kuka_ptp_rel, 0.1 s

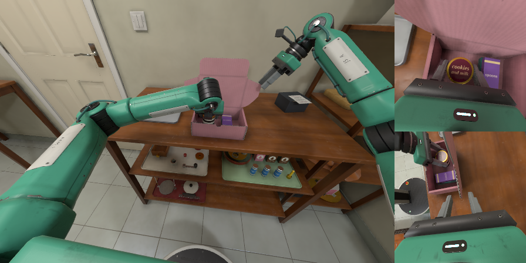R joints 93 30 -57 62 -76 102 -50, 721 -185 197, 1 55 -84, 100 -1 0, 40. L joints 87 22 -77 102 -127 94 75, 661 30 55, 60 0 -80, 0 -100 0, 58. Torso joints 399. Base. Head 8 40. Camera 140 11 399, 75 11 -65, 14 -99 0

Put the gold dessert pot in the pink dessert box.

R: PTP_REL {A1 -0.79, A2 0.04, A3 -0.11, A4 0.91, A5 -0.22, A6 -0.80, A7 0.33}
L: PTP_REL {A1 -0.44, A2 0.10, A3 -0.48, A4 0.06, A5 -0.51, A6 -0.51, A7 0.25}
L: GRIP(51.4)
SET_torso({t1 1.5})
